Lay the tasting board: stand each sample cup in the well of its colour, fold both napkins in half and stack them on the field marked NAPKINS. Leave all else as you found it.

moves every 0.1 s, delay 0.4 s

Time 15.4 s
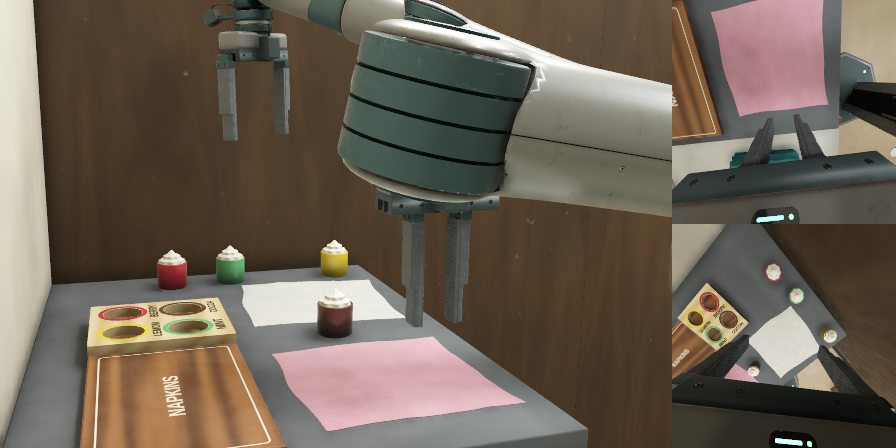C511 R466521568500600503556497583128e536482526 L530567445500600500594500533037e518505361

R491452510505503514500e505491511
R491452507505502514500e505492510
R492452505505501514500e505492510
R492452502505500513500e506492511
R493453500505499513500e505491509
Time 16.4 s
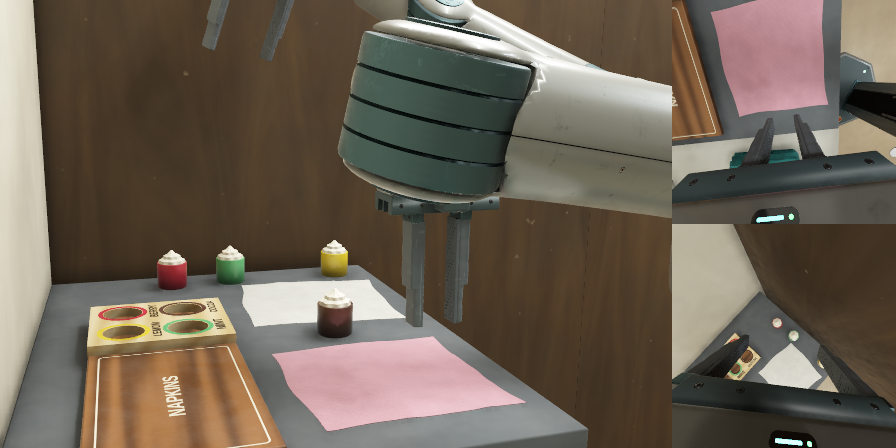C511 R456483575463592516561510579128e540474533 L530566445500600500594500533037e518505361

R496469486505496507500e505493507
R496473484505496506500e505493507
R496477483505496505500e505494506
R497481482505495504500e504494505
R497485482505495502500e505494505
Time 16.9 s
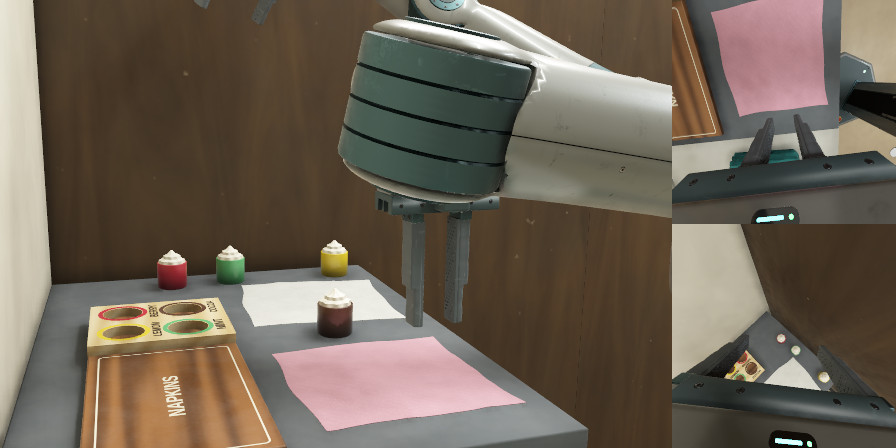C511 R454468572452585522557511581128e541471534 L530566445500600500594500533037e518505361

R497489482505495501500e505495505
R498494483504495500500e503495505
R498498484504496499500e504496504
R499503485503496498500e503497504
R499506486503497497500e503497504
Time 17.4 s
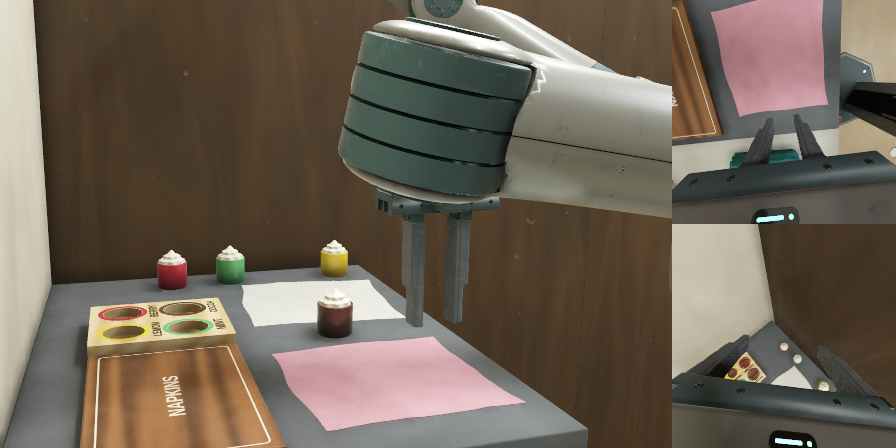C511 R452459565446580525552508585128e543469536 L530567445500600500594500533037e518505361

R500510488502497496500e503498503
R501513489502497496500e501498505
R501515491501498495500e503498503
R502518493501498494500e502498504
R503519495500499494500e502498503
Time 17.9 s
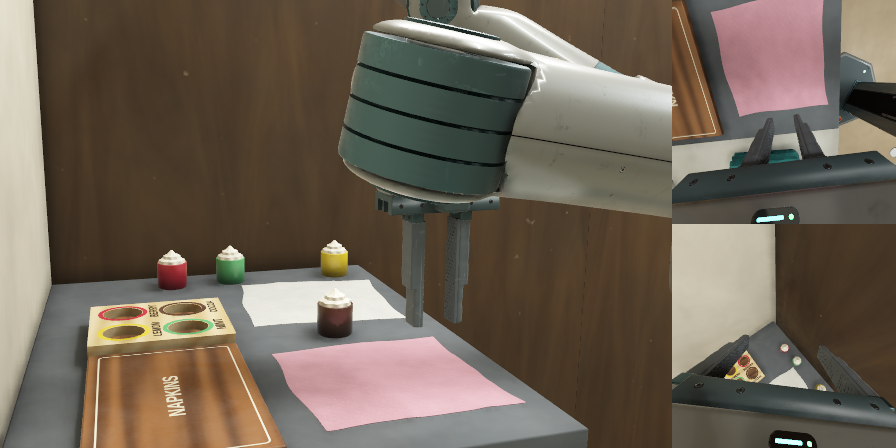C511 R450459558446580527547502588128e544468538 L530567445500600500594500533037e518505361

R504521497500499493500e502499502
R505522499500500493500e501500503
R506522501499501493500e501499502
R506523502499501493500e501500502
R507523504499502493500e501501501
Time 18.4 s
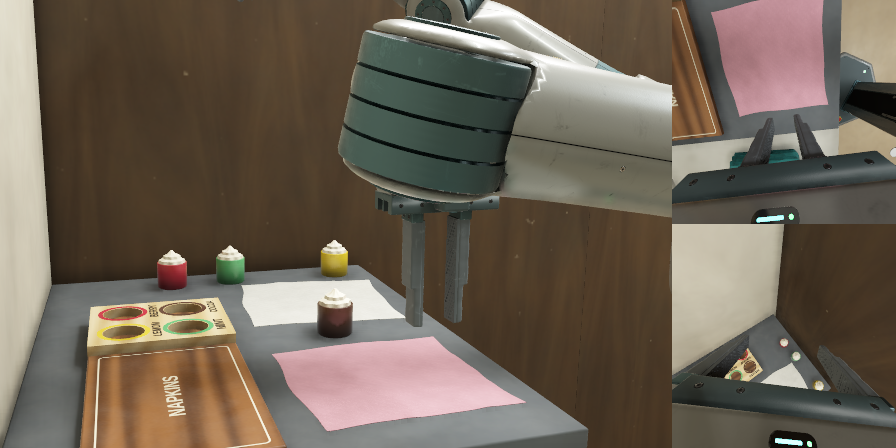C511 R450465555451583528545496589128e544468540 L530566445500600500594500533037e518504361

R508523505498502493500e500501502
R508523506498503493500e501501501
R509523507498503493500e500501502
R509522507498503494500e499502503
R510521508498503494500e499502502
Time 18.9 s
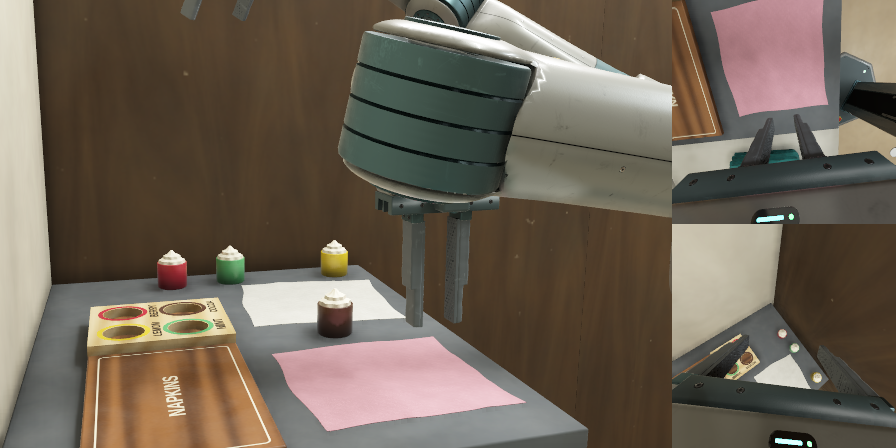C511 R451475555460587529546492589128e545468543 L530567445500600500594500533037e518505361

R510519508497503494500e500502500
R510518509497503494500e500502499
R510517508498504495500e499502500
R510516508498504495500e498503500
R509515508498504496500e498503500
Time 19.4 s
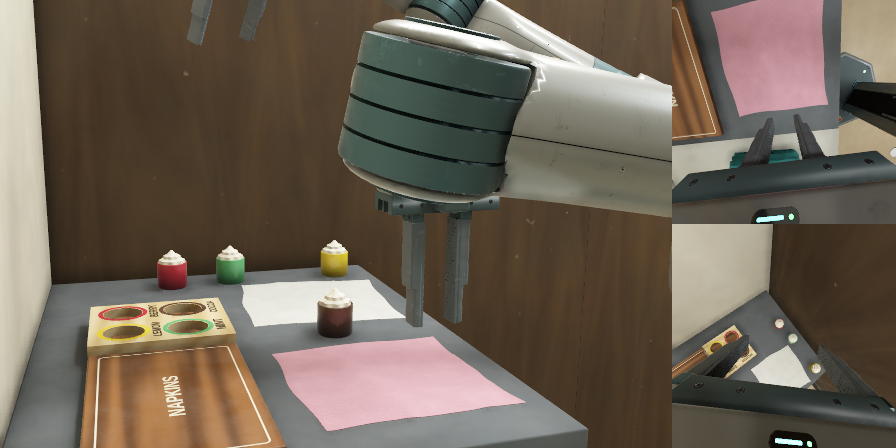C511 R453483558469591528548489587128e545469546 L530567445500600500594500533037e518505361

R509513508498503496500e498503499
R509512508498503496500e499503498
R508511507498503497500e498503498
R508509506498503497500e498502498
R507508505e497503500
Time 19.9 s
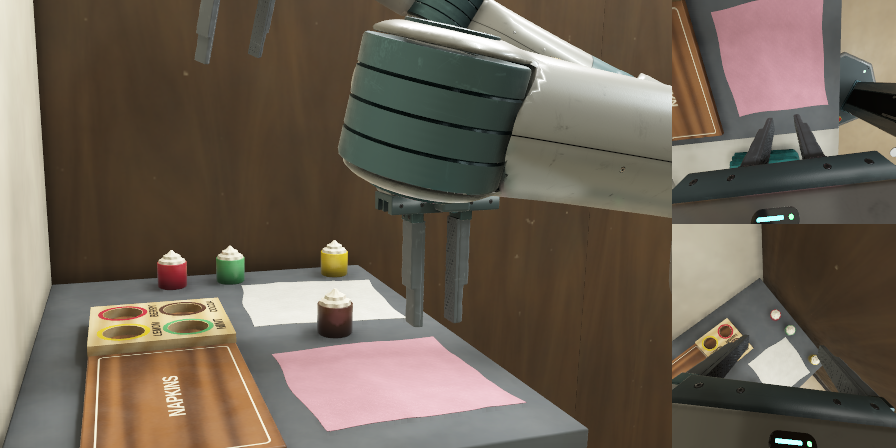C511 R456490561477594527552488585128e545469548 L530566445500600500594500533037e518504361

R507507504499502498500e498503498
R506506503499502498500e499503496
R506505503e497502496
R505503502
hold
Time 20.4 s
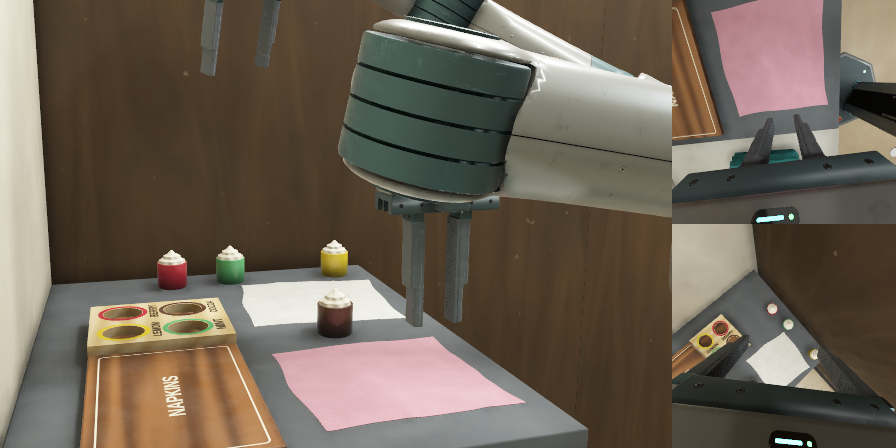C511 R458494564482595525554488583128e546469549 L530566445500600500594500533037e518504361

hold
hold
hold
hold
hold
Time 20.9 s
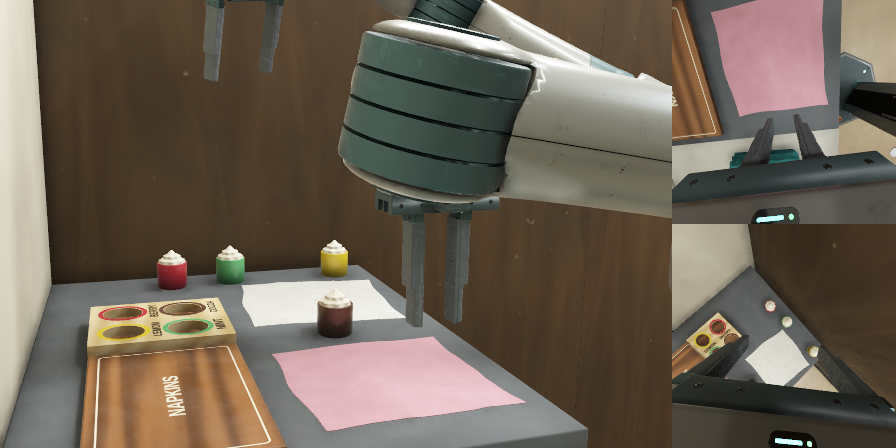C511 R459496565484596525556488582128e546469551 L530567445500600500594500533037e518505361

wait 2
R507509504500501501497
R511517509500502502500
R517528516501503503495
R523537522501504504500
R527544526501505504495
R530550528501506505500e529530567
R531553529500506505495e530530561
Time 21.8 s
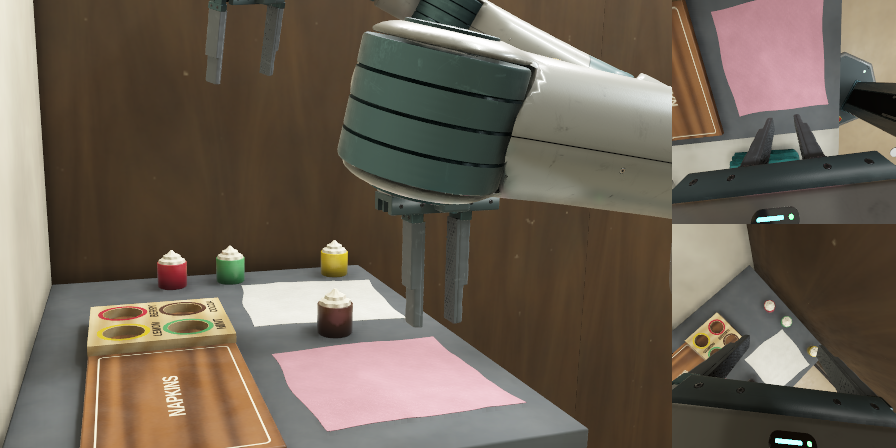C511 R460498566484595526557488582125e548471557 L530567445500600501594499533037e518505361

R532554529501506505500e533531556
R532555530501506505495e533532551
R532555530501506505500e532533546
R531555530501507505495e533533542
R531555530501506505500e533533538
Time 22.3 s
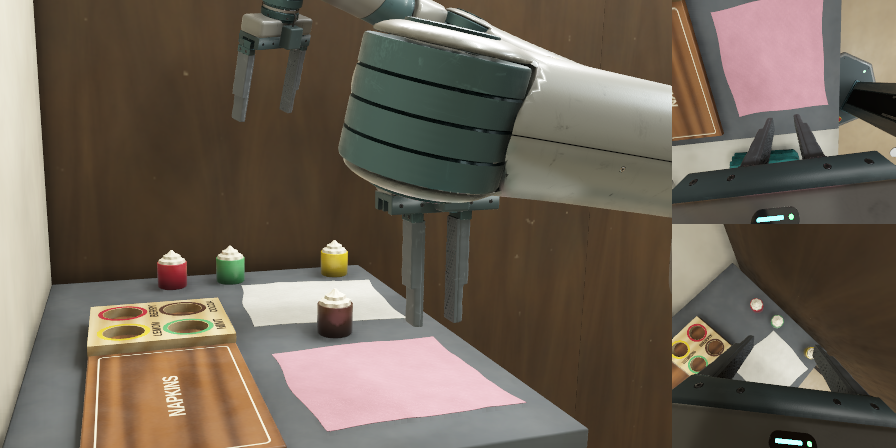C511 R469515576480593529563490577110e558480584 L530566445500600500594499533037e518505361

R531555530501506505495e534532535
R531554530501506505500
R531554530501506505495
R531554530501506505500
R530551529502506505497
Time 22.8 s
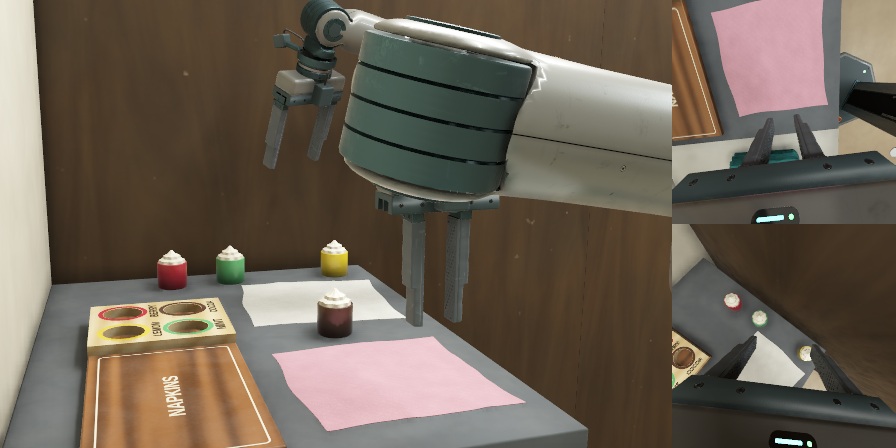C511 R482540590475591533570493571095e575495607 L530567445500600500594499533037e518505361

R528546526502506505500
R523539521501505504500
R518530516501504503500e519515510
R513521511e512509506
R508512506e506505503
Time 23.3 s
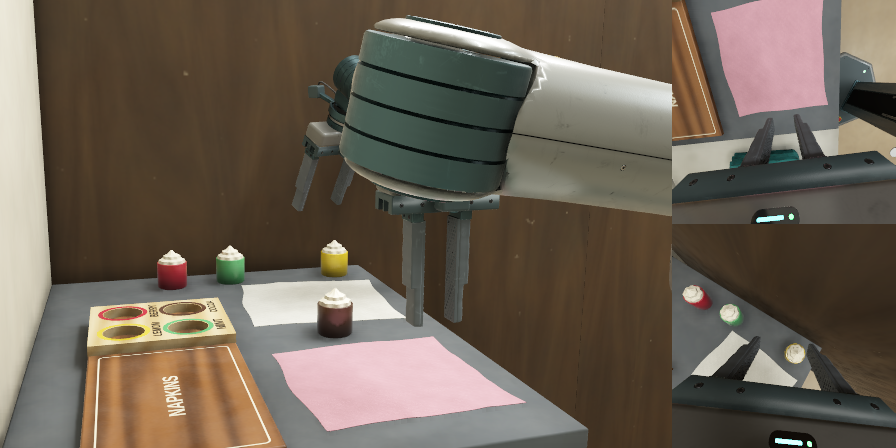C511 R492560601472589537576497565087e587506616 L530566445500600500594500533037e518505361

R504504502500501501497e502502501
R502500500500500501497
hold
R501498499500500500500
hold
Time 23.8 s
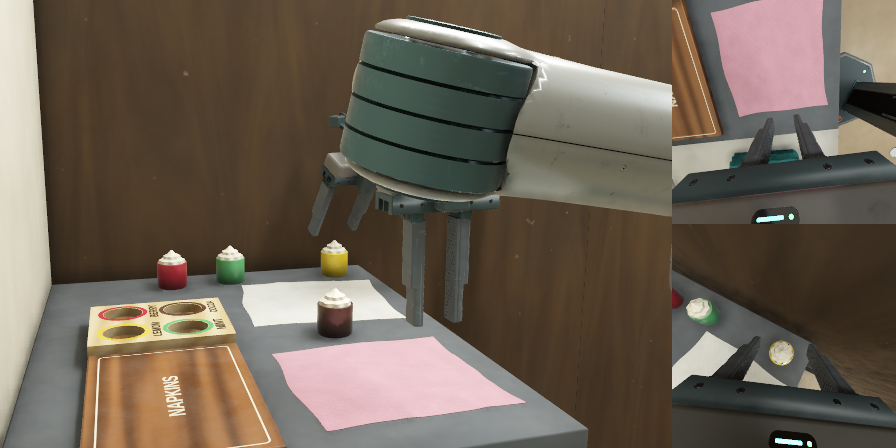C511 R499572608470587540579500561087e595512621 L530566445500600500594500533037e518505361

hold
hold
hold
hold
R499498498
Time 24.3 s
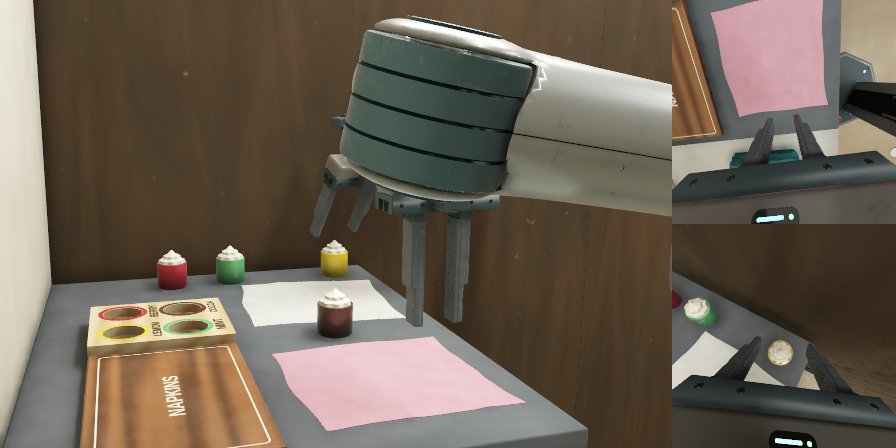C511 R500572608470587540579500561084e596512621 L530566445500600500594500533037e518505361

hold
hold
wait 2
R501511499
R500524499
R500536499
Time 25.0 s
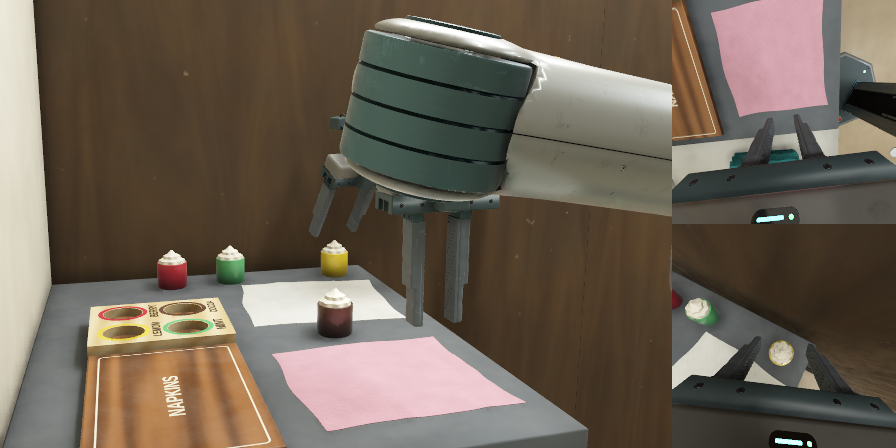C511 R499572608470587540579500561084e595512621 L530566445500600500594500533037e518505361

R500538499
R501531499
R501522499500500500494
R501513499e497504499
R500507499500500501466e498499499
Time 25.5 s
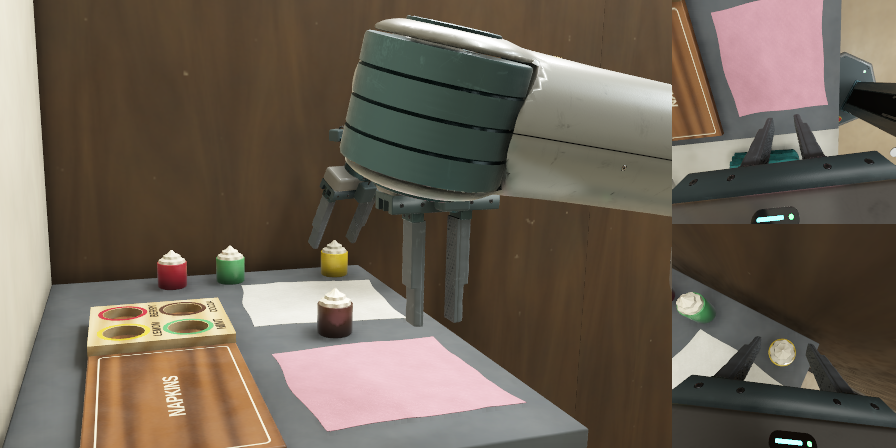C511 R499580608470587540579500561084e595514621 L530566445500600500594500533037e518505361

R500504499e498498499
Re498500499
R501503499
R501503499500500500493
hold
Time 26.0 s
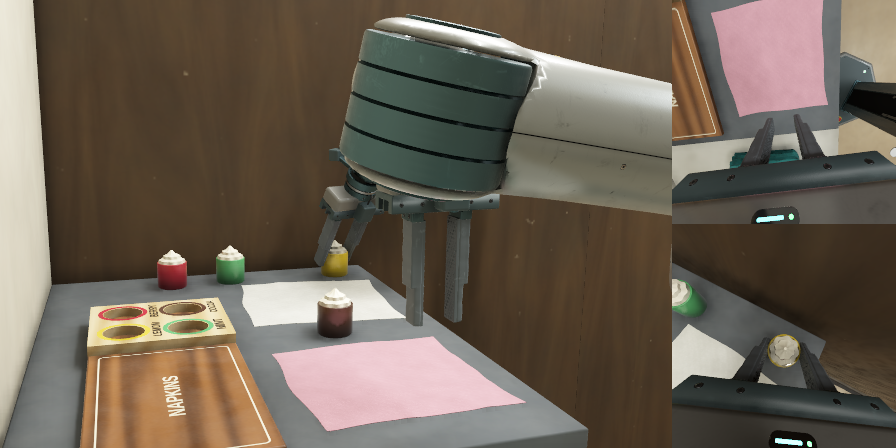C511 R499588608470587540580500561054e594517620 L530567445500600500594500533037e518505361

hold
R500489498
R498476494500499500500
R490468483500497500500
R482468469500493500500
R471478454500490500500
R464486444500488500500e457493478
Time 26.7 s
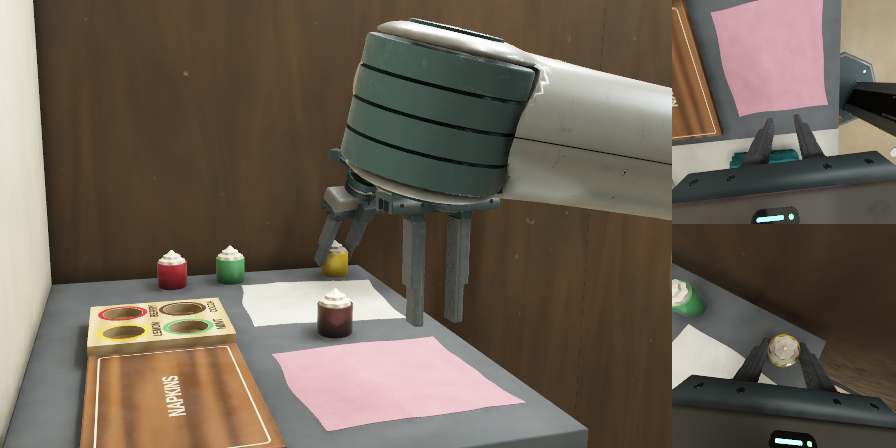C511 R499587608470587540580500561054e594517620 L530566445500600500594500533037e518505361

R460492438500487500500e453493474
R459494436500486500500e451493470
R459494435500486500500e451495467
R459494435500486501500e452497465
R459493435500486501500e455496464
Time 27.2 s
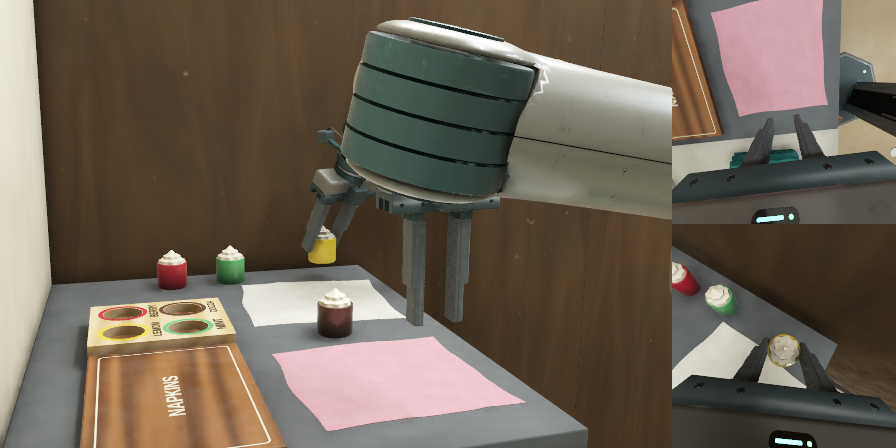C511 R489578593466587536573500569054e582513614 L530566445500600500594500533037e518505361

R459495435500486501500
R459494436500485501500
R459494435500485501500
R459494435500486501500e460501456
R459495435500486501500e461500453
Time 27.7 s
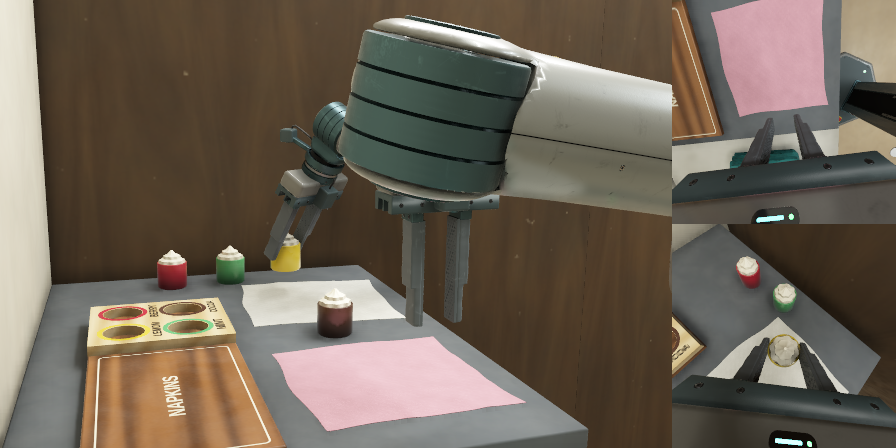C511 R474576570460587530560500580054e567511604 L530566445500600500594500533037e518504361

R459495435500486501500e463500451
R460494435500486501500e465502449
R460494435500486501500e467503447
R460493436500486501500e469504445
R460494436500486501500e471504442
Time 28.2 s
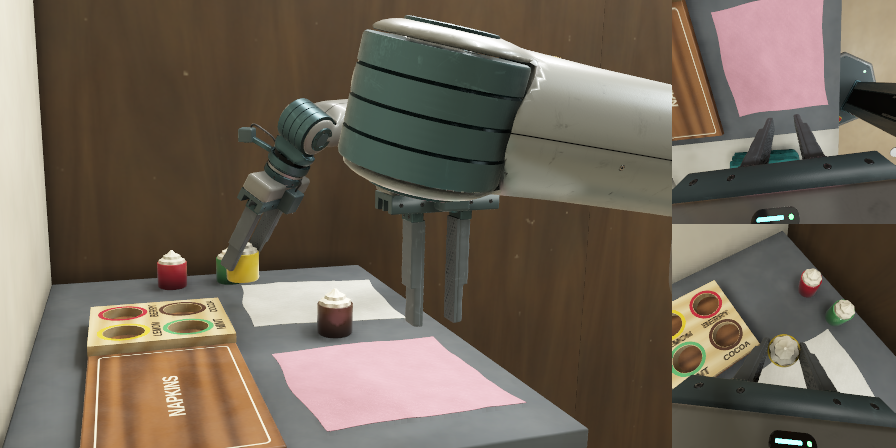C511 R458575545455587522543500590054e551511587 L530566445500600500594500533037e518504361

R460494436500486501500e473506439
R460494436500486501500e475507435
R461495438500486501500e478506432
R466498445500488501500
R473503456500490501500
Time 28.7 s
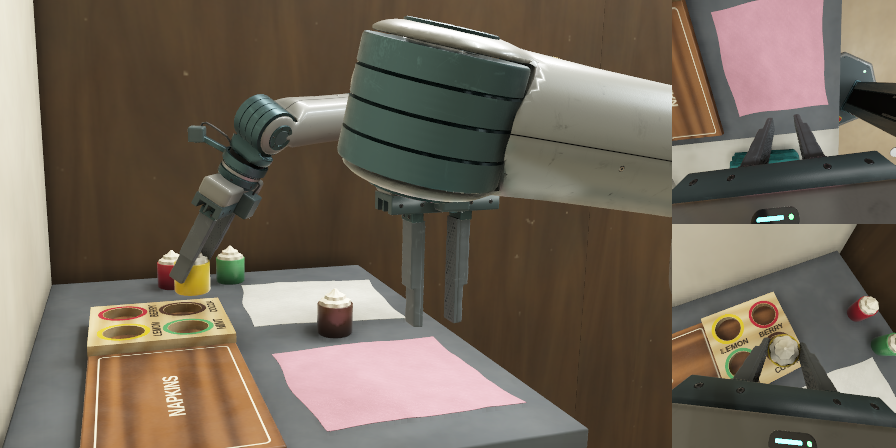C511 R440573516452587512523500597054e536511561 L530566445500600500594500533037e518504361

R483509472
R491514486
R497512496
hold
hold
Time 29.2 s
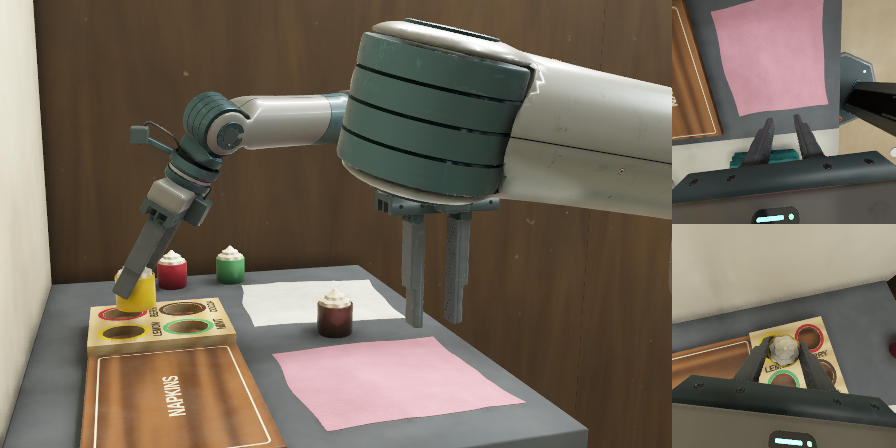C511 R427572495451587504508500600054e530513541 L530567445500600500594500533037e518505361

R502499501500499500500
hold
hold
hold
R502501502
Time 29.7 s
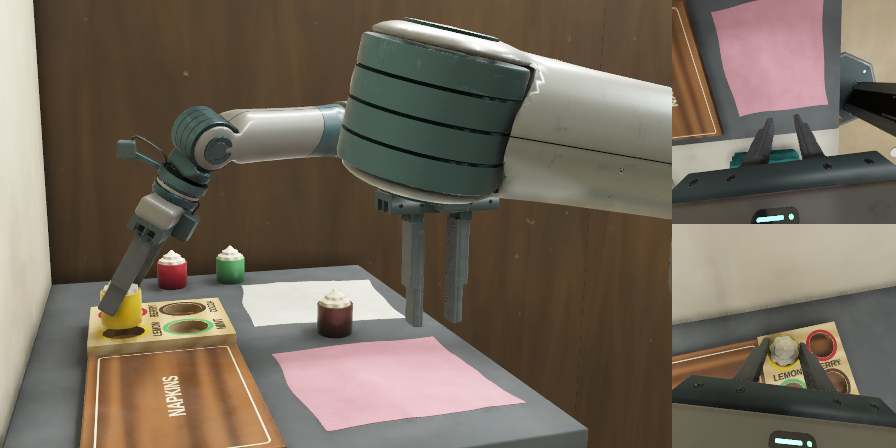C511 R424577491450587503505500600054e529516537 L530566445500600500594500533037e518505361

R502504503
R502509503
R502512502
R502515501
R502515500
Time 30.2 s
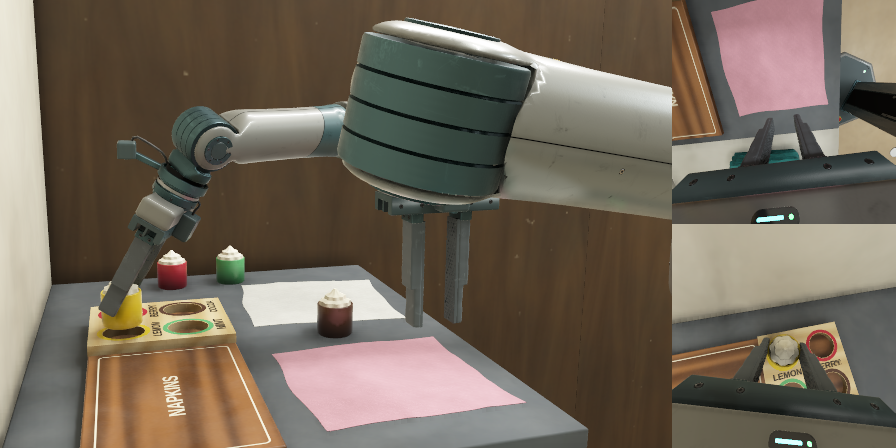C511 R424577491450587502504500600054e530516537 L530567445500600500594500533037e518505361

R502511500
hold
hold
hold
hold
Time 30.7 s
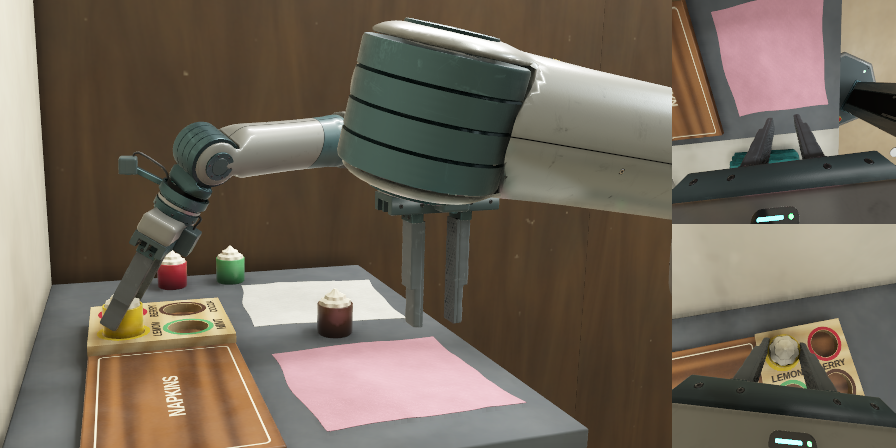C511 R424583492450587502504500600054e530519537 L530567445500600500594499533037e518505361

hold
R502500502
R502500503
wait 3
R501500501500500500516
hold
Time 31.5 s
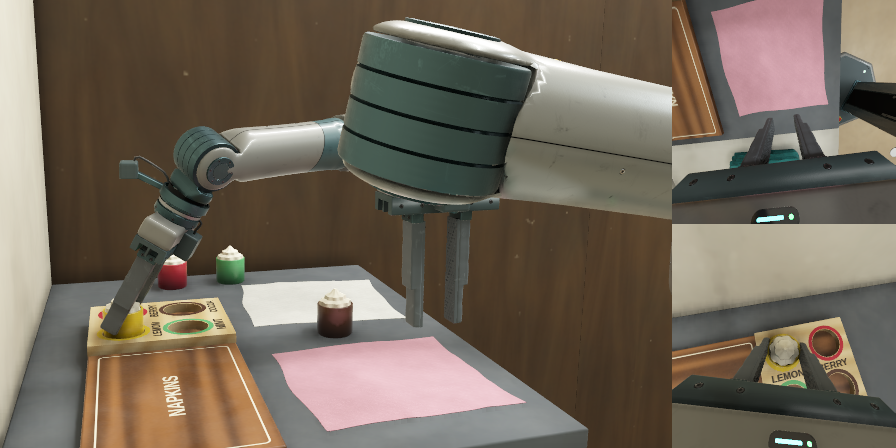C511 R424584492450587502504500600054e530520538 L530566445500600501594500533037e518505361

hold
hold
R502496500
R502484501
R502470503
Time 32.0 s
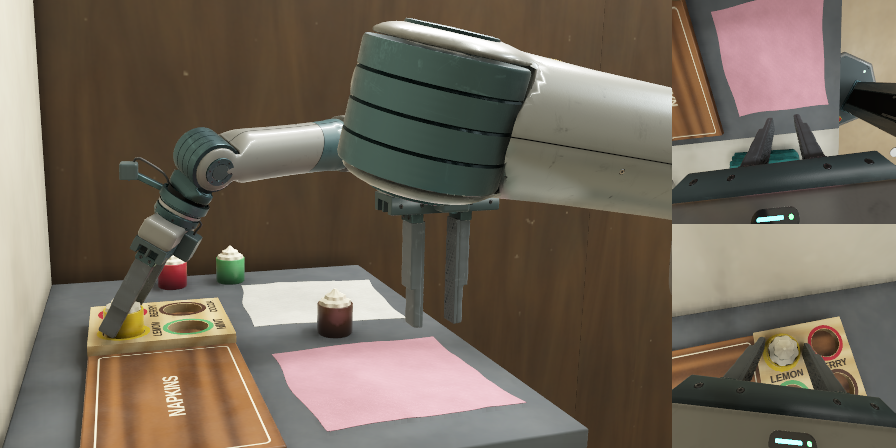C511 R424584492450587502504500600070e530521538 L530567445500600500594499533037e518505361

R504456511500501500500e502475505
R507451521500502500503
R511463537499507499500
R514480552499511497504
R517494564498514496500
R518501570498515496500e512498541
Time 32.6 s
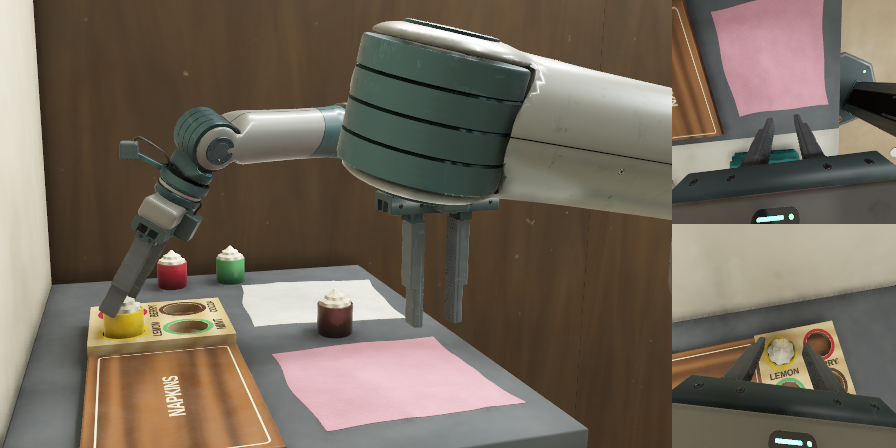C511 R425573495450587503505500600070e530514540 L530567445500600501594499533037e518505361

R519502574498516496500
R520503574499516497504
R521503574499515496500
R521503574499515496500e516503536
R520503574498515496500e516501533
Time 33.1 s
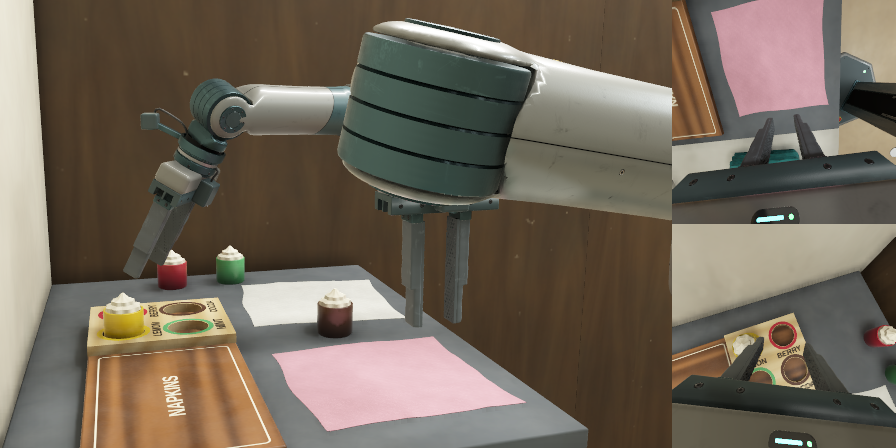C511 R430569518455589509522501597074e535510556 L530566445500600501594499533037e518505361

R520503575498515496504e516501531
R520503574499515496500e515501527
R521503574499515496500e516501526
R521503574499515496500
R520502572499515497503
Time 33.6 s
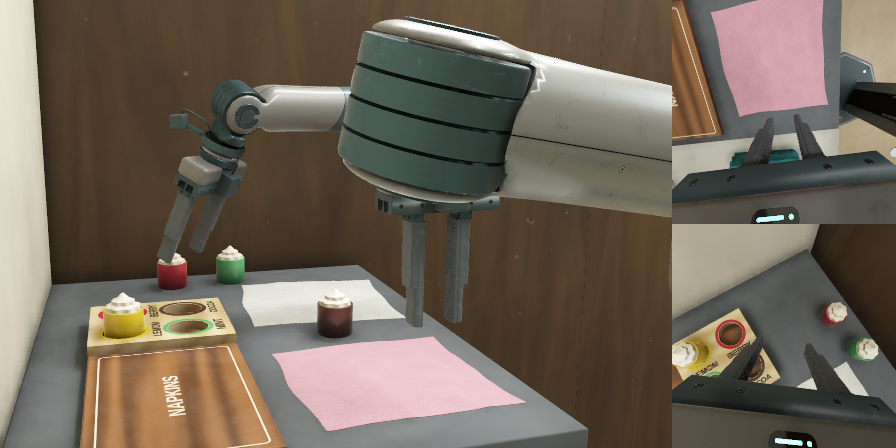C511 R437570545461591515540502592082e540511569 L530567445500600500594499533037e518505361

R519502567499514497500
R517502560499513497500
R514501547499510498500
R511501534500508498500
R507500520
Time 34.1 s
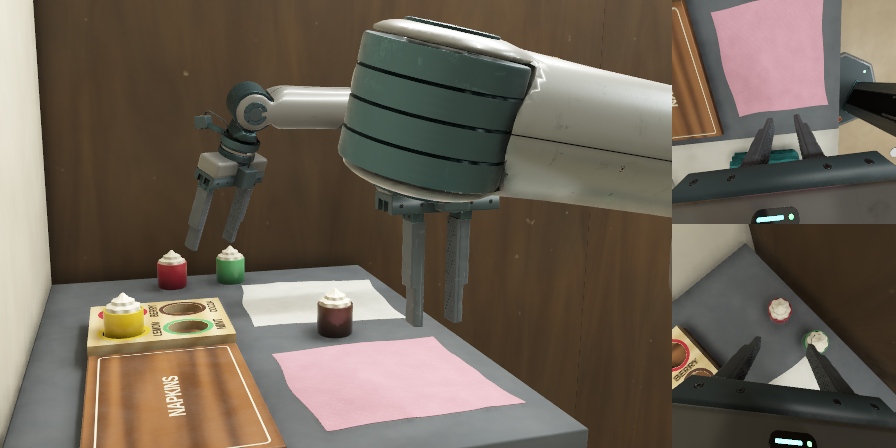C511 R445572577470593521560501580085e548511583 L530566445500600500594500533037e518505361

hold
hold
R501499500500500500500
hold
hold
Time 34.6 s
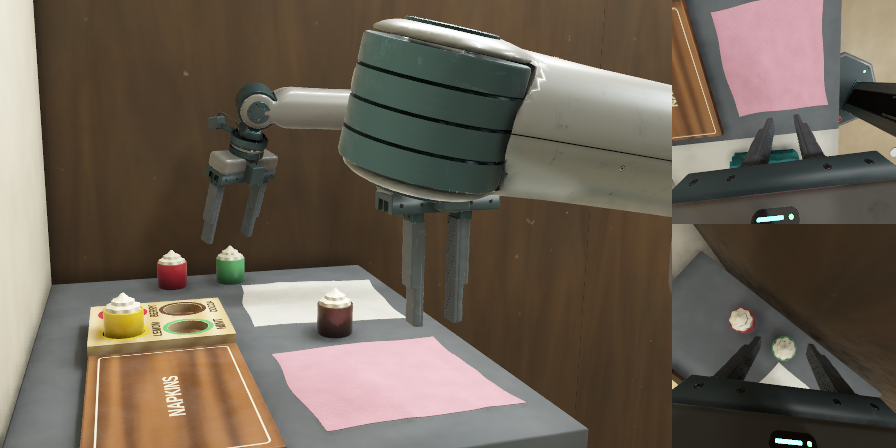C511 R448573591475594523567500574085e550512586 L530566445500600500594500533037e518505361

R502512500
R502525500e497512498
R502536500
R501538500
R501531500
R502522500500500501493
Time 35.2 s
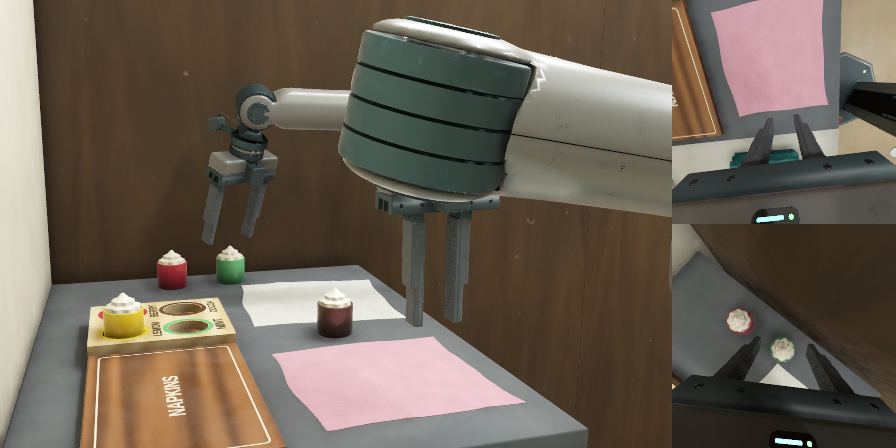C511 R448574591475594523568500574085e550512586 L530566445500600500594500533037e518505361

R502512500
R502507499500500500470
R501504499
hold
hold
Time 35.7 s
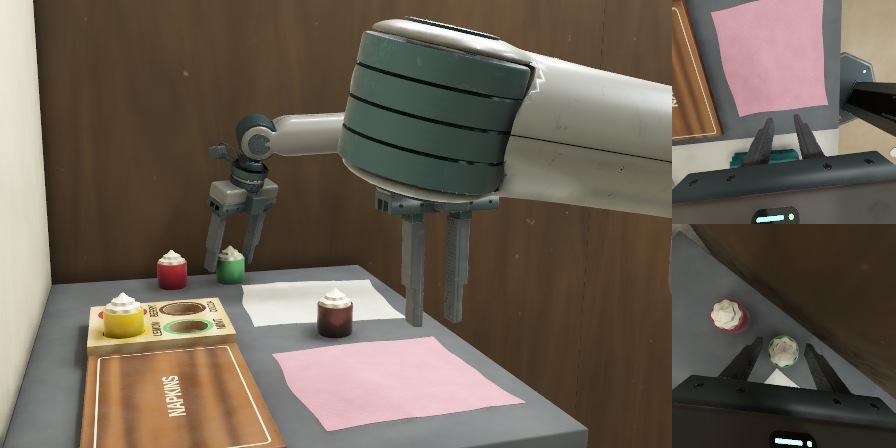C511 R448587591475594523568500574078e550519586 L530566445500600500594500533037e518505361

R501503499500500500492
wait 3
R501489498
R501476493
R500467476500499500500
R500466456500497500500e493480488
R500476438500496500500
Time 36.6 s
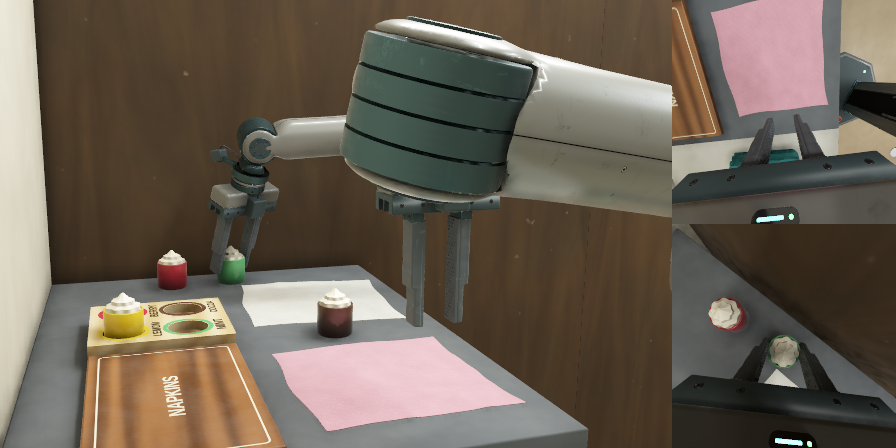C511 R448588591475594523568500574054e550520586 L530566445500600500594500533037e518505361

R500484430500496500500
R499490426500496500500
R499492425500496500500
R499492424500496500500e481495468
R499492424500496500500e479496464
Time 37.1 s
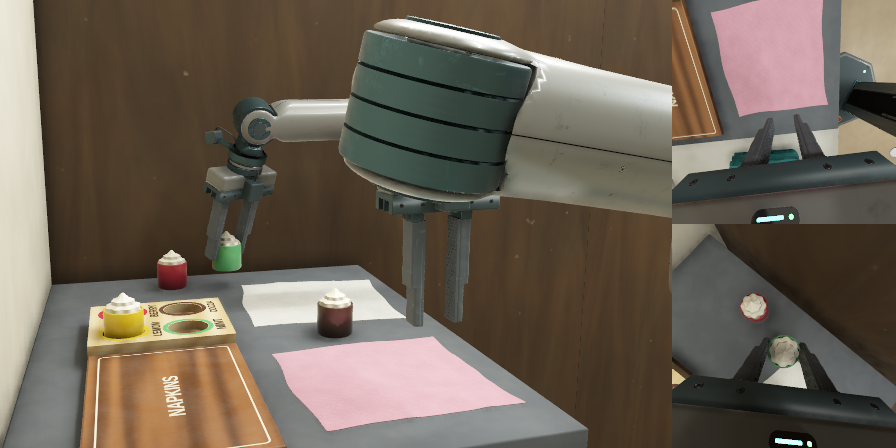C511 R448578578474594523566500575054e549514585 L530566445500600500594500533037e518505361

R499493424500496500500e479495461
R499494425499496500500e479496459
R499493425499496500500
R500493425499495500500
R500492425500495500500
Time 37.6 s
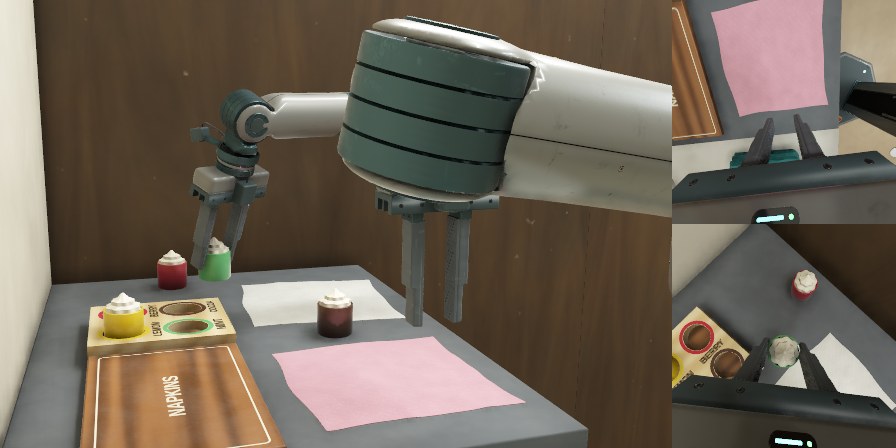C511 R447575548473594522562500579054e543512574 L530566445500600500594500533037e518504361

R500493426500496500500
R499497433500496500500e485498450
R500502443
R500509461
R501514478
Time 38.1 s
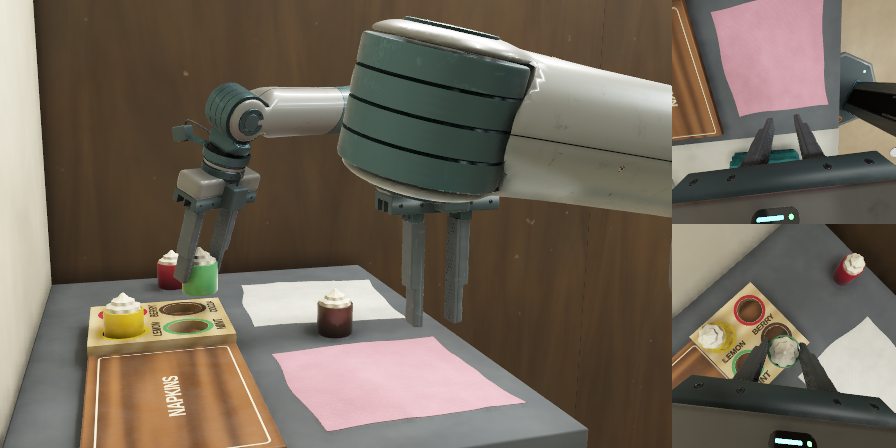C511 R447573518472594519557500582054e535510558 L530567445500600500594500533037e518504361

R501512492
hold
hold
hold
R502499500
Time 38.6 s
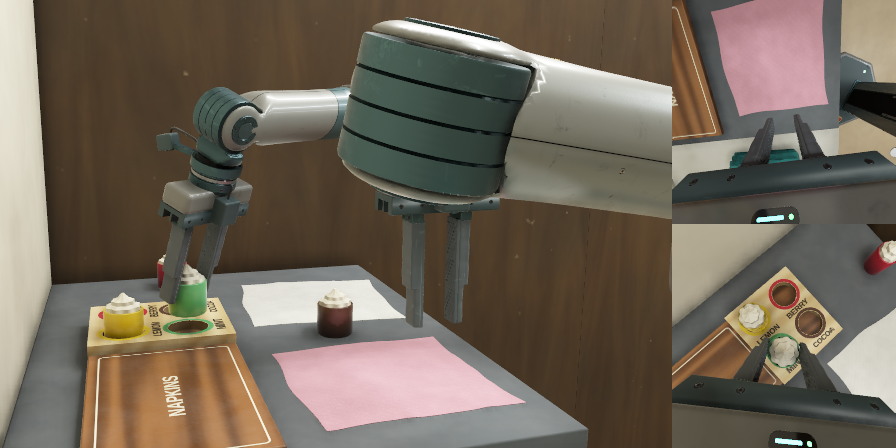C511 R447577500472594519554500584054e531511543 L530567445500600500594500533037e518505361

hold
R502501501
R502503501
R502507501
R501510501
R501513501
R501515501
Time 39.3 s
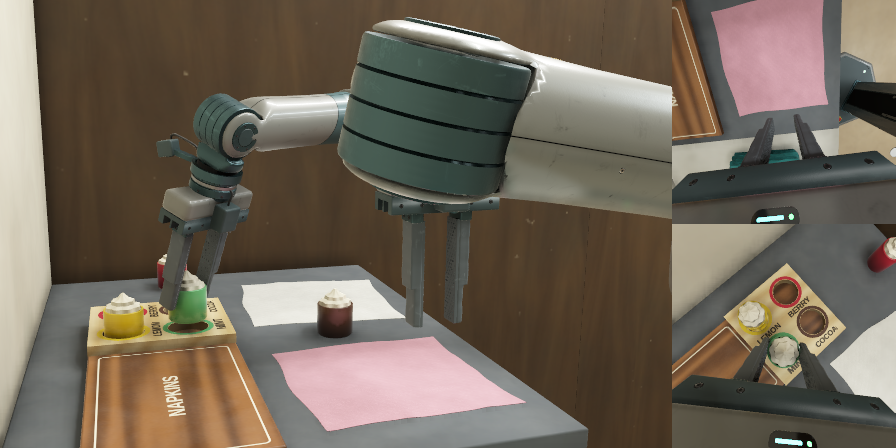C511 R447578500471594519554500584054e531512543 L530567445500600500594500533037e518505361

R502513501
R502509501500499500500
hold
hold
hold
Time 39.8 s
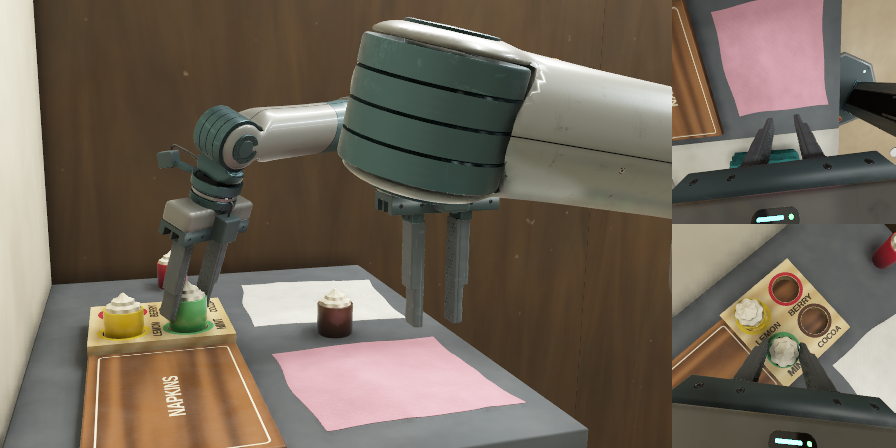C511 R447583500471594519554500584054e531515543 L530567445500600500594500533037e518505361

R501500501500500500516
hold
hold
hold
R502496500
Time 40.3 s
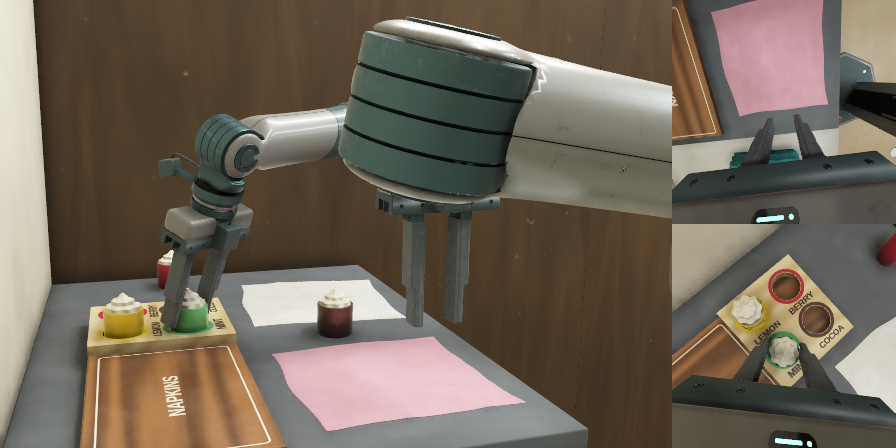C511 R447584500471594518554500584054e531516543 L530566445500600501594500533037e518505361

R502484500
R504470501
R515457504e504475510
R530454509500500500505
R547465514
R561482518500500500503
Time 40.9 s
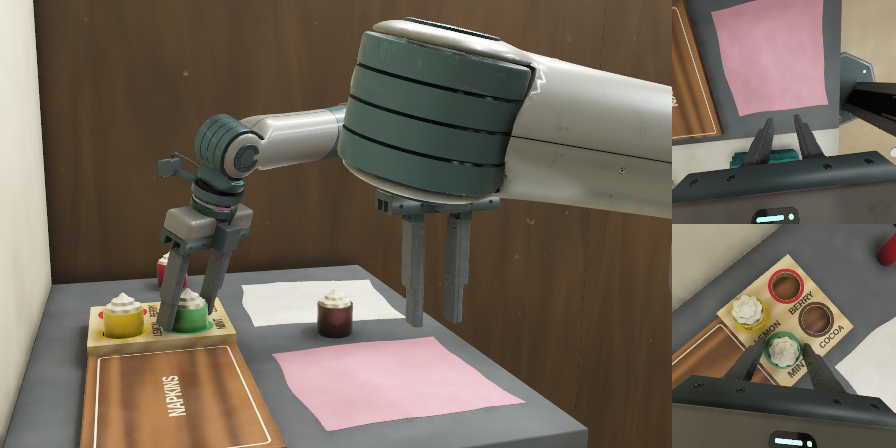C511 R447584500471594518554500584070e531516543 L530567445500600500594500533037e518505361

R570497521e521494555
R573503522500500499504e523498554
R574505522e524498550
R574506521e524501546
R569506519e522501539
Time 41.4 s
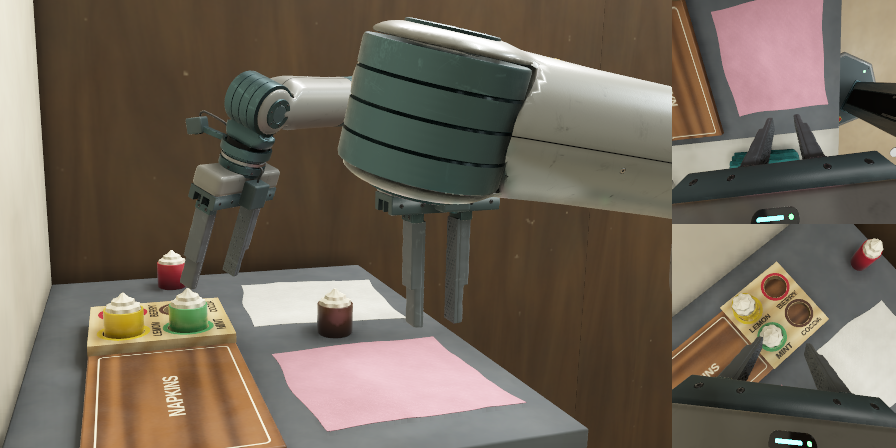C511 R461569504470594519553500585078e536506560 L530566445500600501594499533037e518505361

R562506517500501498503e520503534
R550505514e516501525
R537504510
R523502506
hold
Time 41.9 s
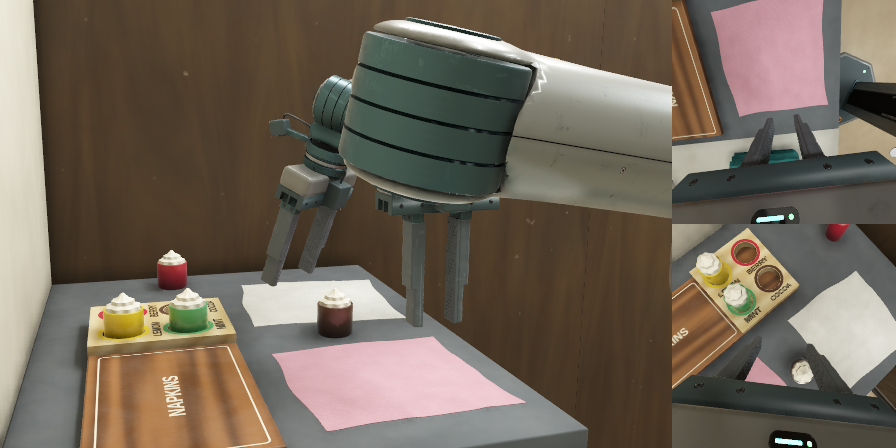C511 R486571512470593518553501585082e544505575 L530566445500600501594499533037e518505361

hold
hold
hold
R501512500
R502526500
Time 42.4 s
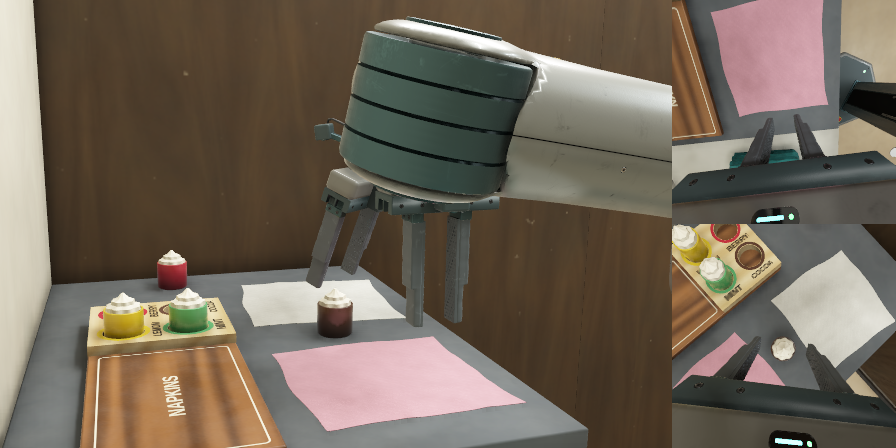C511 R500572516471594519554500584085e549505583 L530566445500600500594500533037e518505361

R502537501
R502539501
R501531501
R502522500500500501493
R501513500
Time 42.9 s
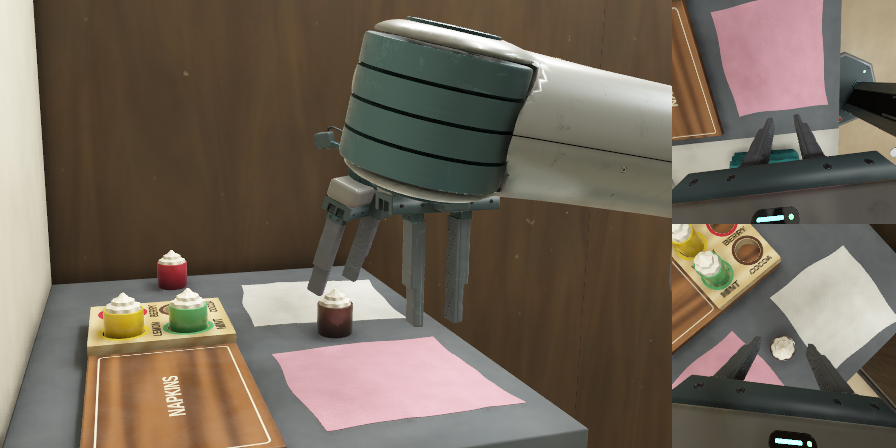C511 R500577516472594519554500584085e549507583 L530566445500600500594500533037e518505361

R501508500500500500470
R501505500
hold
R501504500
R501504500500500500492
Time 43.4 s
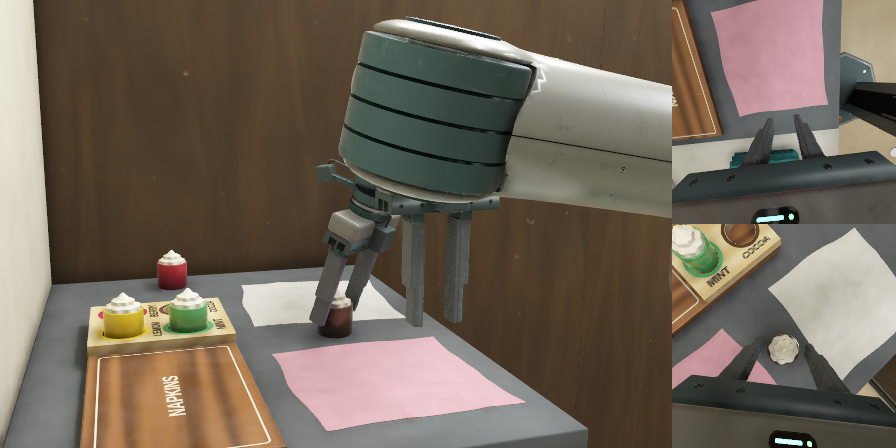C511 R500588516471594519554500584054e548515583 L530566445500600500594500533037e518505361

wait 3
R500491500
R497479501e501486500
R482469502e499480496
R465466503
R449473504
R439481506
